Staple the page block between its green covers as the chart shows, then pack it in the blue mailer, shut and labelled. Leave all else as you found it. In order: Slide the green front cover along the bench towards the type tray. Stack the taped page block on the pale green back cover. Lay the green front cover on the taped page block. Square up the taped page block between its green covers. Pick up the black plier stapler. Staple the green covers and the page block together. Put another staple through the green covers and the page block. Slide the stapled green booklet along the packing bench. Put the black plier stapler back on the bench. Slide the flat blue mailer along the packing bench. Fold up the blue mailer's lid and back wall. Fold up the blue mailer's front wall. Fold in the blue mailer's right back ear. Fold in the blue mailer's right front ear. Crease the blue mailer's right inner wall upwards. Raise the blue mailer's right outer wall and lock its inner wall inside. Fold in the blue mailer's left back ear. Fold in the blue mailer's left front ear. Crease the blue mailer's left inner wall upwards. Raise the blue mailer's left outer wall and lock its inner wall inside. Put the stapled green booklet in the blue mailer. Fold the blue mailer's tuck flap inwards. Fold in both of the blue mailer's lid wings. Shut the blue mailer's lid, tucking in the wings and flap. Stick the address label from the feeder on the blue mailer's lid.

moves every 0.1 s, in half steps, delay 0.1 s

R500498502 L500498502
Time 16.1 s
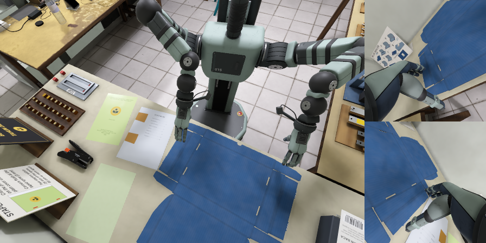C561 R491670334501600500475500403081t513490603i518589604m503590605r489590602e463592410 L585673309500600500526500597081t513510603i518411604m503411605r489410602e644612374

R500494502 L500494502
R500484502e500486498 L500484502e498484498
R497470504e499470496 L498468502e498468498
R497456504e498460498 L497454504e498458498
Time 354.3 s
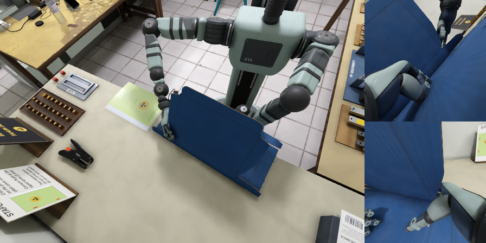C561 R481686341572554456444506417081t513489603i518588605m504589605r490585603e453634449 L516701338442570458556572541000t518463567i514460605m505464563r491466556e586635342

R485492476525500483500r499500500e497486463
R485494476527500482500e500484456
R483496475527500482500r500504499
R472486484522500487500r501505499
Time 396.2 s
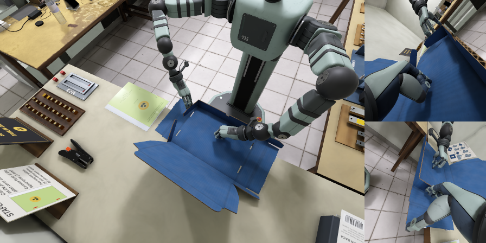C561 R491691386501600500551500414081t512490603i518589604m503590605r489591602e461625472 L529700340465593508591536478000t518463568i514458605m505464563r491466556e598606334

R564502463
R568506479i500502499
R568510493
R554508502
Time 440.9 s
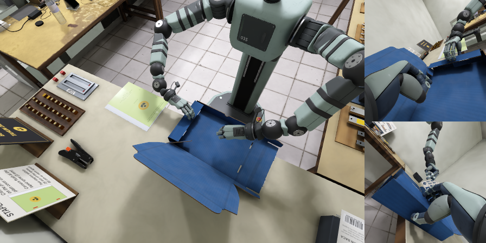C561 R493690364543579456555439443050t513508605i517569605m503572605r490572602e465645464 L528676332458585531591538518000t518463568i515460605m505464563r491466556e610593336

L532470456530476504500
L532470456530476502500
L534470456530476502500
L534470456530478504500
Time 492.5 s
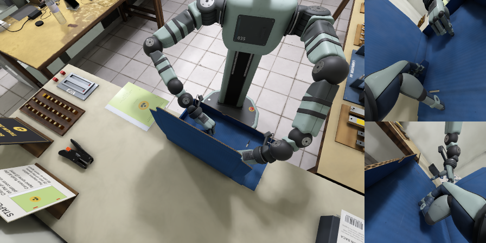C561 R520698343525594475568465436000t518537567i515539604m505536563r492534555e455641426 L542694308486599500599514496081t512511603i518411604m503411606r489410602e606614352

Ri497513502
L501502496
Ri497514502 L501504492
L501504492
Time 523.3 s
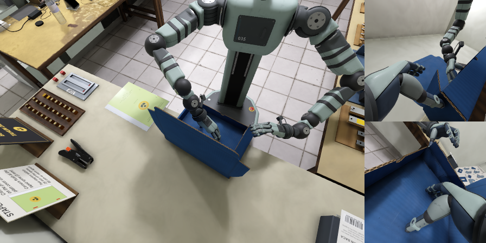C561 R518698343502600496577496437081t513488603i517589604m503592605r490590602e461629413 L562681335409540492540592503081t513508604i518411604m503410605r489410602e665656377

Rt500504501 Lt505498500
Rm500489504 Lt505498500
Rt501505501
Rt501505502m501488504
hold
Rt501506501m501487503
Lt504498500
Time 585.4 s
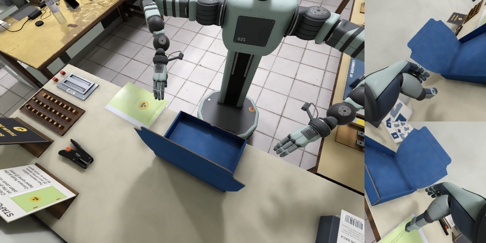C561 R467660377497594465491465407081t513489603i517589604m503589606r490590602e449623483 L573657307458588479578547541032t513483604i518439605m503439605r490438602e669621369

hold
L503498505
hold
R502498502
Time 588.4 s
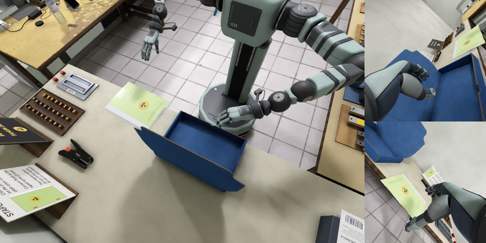C561 R450660435486594468460465415081t513489603i517589604m503589606r490590602e468623542 L527658335453588494587547512032t513483604i518439605m503439605r490438602e638621361

R497504453482490483500
R493506447476490482500
R488510442472490482500
R482512445470490484500
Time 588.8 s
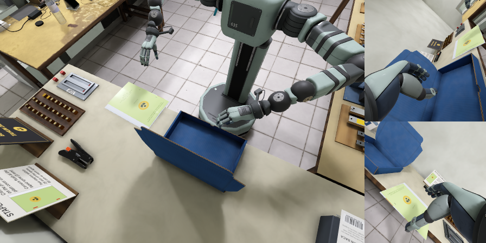C561 R449661425499590456462459417081t513489603i517589604m503589606r490590602e465623538 L527658335453588494587547512032t513483604i518439605m503439605r490438602e638621361

R477514450467492487500e481514463
R472518458465494493500
R470522469464494497500e485526464
R470526482468496499500
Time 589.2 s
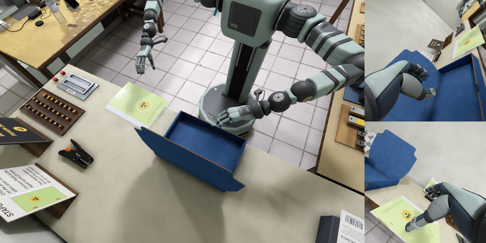C561 R444664414510577437463444426081t513489603i517589604m503589605r490590602e461625530 L527658335453588494587547512032t513483604i518439605m503439605r490438602e638621361

R475528492471500502500e493538475
R480524501475502505500e500548484
R485524508479502507500e502542488
R489522509485502506500e501532490
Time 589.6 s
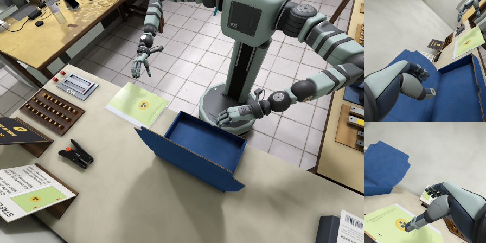C561 R438670411510560421465428441081t513489603i517589604m503589605r490590602e459634525 L527657335453588494587547512032t513483604i518439605m503439605r490438602e638621361

R495510505492500503500e499518490
R499506504496500501500
hold
hold
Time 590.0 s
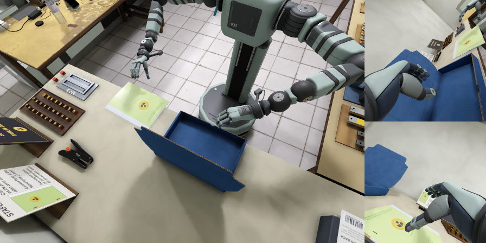C561 R436672412508555417467423445081t513489603i517589604m503589605r490590602e459637524 L527658335453588494587547512032t513483604i518439605m503439605r490438602e638621361

hold
R511544510489502507500t500503501i500493502m500497500r500497500 L545490496500486500500
R520588519476502515500t500506502i500489502m500494500r500493500 L588482490500472500500
R527606526471502518500t500509501i500487501m500491500r500491500 L607478489500464500500
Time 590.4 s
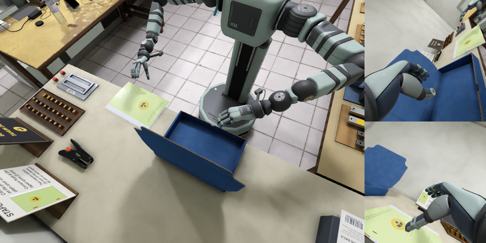C561 R436675412507553415468421448081t513490603i517588604m503589605r490589602e459639523 L530657335454588492587547516032t513483604i518439605m503439605r490438602e641620363

R523598523471502516500t499511501i500489500m500490500r500490500 L605478489500466500500
R514576512480502511500t499511500i500491500m500489500r500490500 L603478486500466500500
R504546499489500507500t500510500i500491500m500489500r500489500 L601480488500466500500
R497530493493500505500t500509500i500490500m500489500r500489500 L603480488500466498500
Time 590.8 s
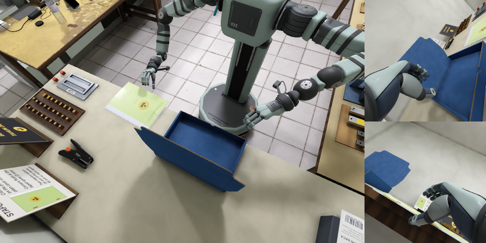C561 R441695416501537407477410464060t513502605i517572606m504577605r490577602e464659512 L553652331457588480580547538032t513483604i518439605m503439605r490438602e659621375

R495528491493500503500t500509500i500496500m500489500r500489500 L605478489500464498500
R487516480t500509500i500496500m500495500r500495500e521536469 L603478488500464500500
R480506469t500503500r500496500 L592480489500468500500
R475500462t500505499i500493499m500496499 L560486492500480500500
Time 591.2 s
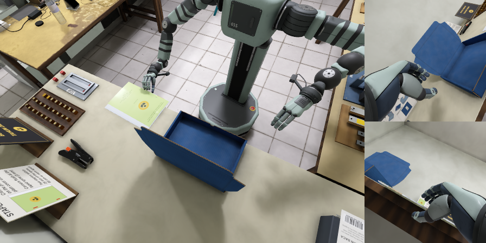C561 R438701413500533405479408468037t513514605i517564606m504564606r490565602e470669504 L578647327465588469565547559032t513483604i518439605m503439605r490438602e673624391

R475500462t500501500i501499500m500498500r500499500
R485502476t500503499i500498499r500499500
Rt500501500i500502500
Rm500499500 L501498504
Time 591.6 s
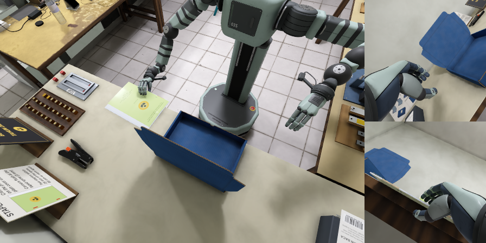C561 R435701406500533406479408468032t513516605i518560605m504562605r490563602e471671497 L582647326467588467562547563032t513483604i518439605m503439605r490438602e674624393

hold
hold
hold
hold
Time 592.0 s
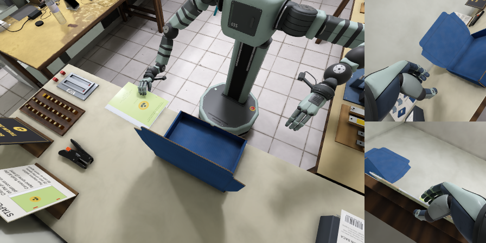C561 R435701406500533406479408468032t513517605i517562605m504561605r490562602e471671498 L583646327467588467562547563032t513483604i518439605m503439605r490438602e674624393

R500498502 L500498502
hold
hold
Rt500504500i500497500m500496500r500497500
Rt500505500i500495500m500495500r500495500
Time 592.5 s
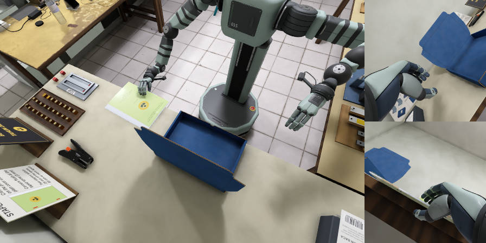C561 R434701406500533406479408468031t513517605i517562605m504561605r490562602e470671498 L583646326467588467562547563032t513483604i518439605m503439605r490438602e674624393

Rt500505500m500495500r500495500
Rt500505500i500495500m500495500r500495500 L500498502
Rt500504500i500495500m500495500r500495500
Rt500504500i500495500m500495500r500495500
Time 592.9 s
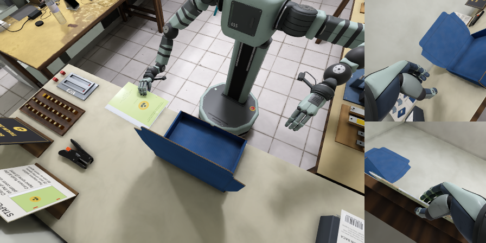C561 R434701406500533406479408468019t513524605i517556605m504555605r490556602e470671498 L582646326467588467562547563032t513483604i518439605m503439605r490438602e674624392

Rt500504500i500495500m500495500r500495500
Rt500505500i500495500m500494500r500494500
Rt500505500i500495500m500494499r500494500
Rt500505500i500495500m500493499r500493499
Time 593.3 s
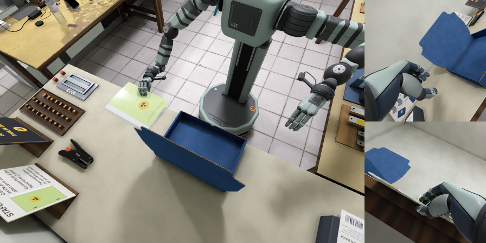C561 R434701406500533406480408468009t513528605i517549605m504550606r489552603e470671498 L582646326467588467562547563032t513483604i518439605m503439605r490438602e674624392

R502502500500500500500t500505500i500494500m500492499
Rt500506500i500494500m500497499r500497499
Rt500504499i500494499m500498498
Rt500505499m500495498r500497499
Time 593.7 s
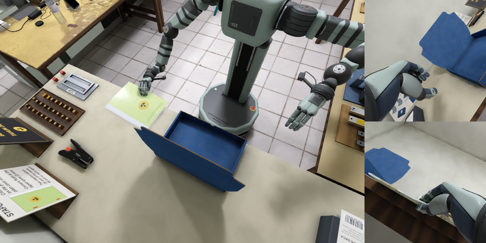C561 R434700406500532405480407468005t513530606i518545606m503549607r489551604e470671498 L582646326467588467562547563032t513483604i518439605m503439605r490438602e674624392

Rt501513496i500492497m500492497r501495498
Rt501521492i499488495m501490496
Rt502526490i498485494m501489496r501494498
Rt502524490r500495498
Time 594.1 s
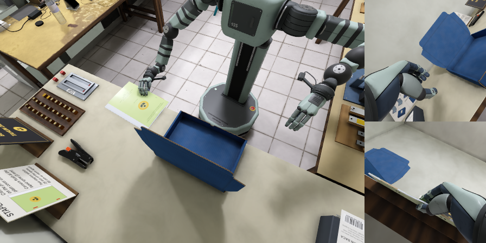C561 R434700406500532405480407469003t513531605i519545606m503548607r489550603e470671497 L583646326467588467562547563032t513483604i518439605m503439605r490438602e674624392

Ri497486494m500489495
Rt502525490i495487494m500489495
R502508500
hold
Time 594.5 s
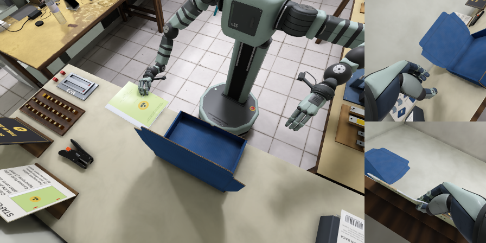C561 R434700406499532405480407469001t514531606i522542605m502547607r489549602e470671497 L583646326467588467562547563032t513483604i518439605m503439605r490438602e674624392

hold
R499480496507500497500
R495452493511500493500
R491430493515500492500m502490495
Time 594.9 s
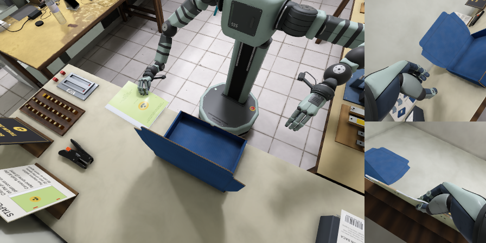C561 R434697405500534406479408467000t514531606i522541605m502546607r489546602e469669499 L582647326467588467562547563032t513483604i518439605m503439605r490438602e674624392

R493420493520500491500
R495414493522500489500
R495416491520500489500t501526489m500490495e478424543
R488418482516500490500e486440528 Le500492502
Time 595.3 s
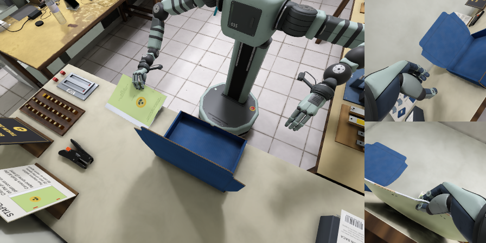C561 R432681403503547412471416454000t514531606i523541605m504546607r489545601e459649510 L582646326467588467562547563032t513483604i518439605m503439605r490438602e674624392

R482418471515498492500e488452510
R477420464513498492500
R477418464513500492500
R477418464513500492500
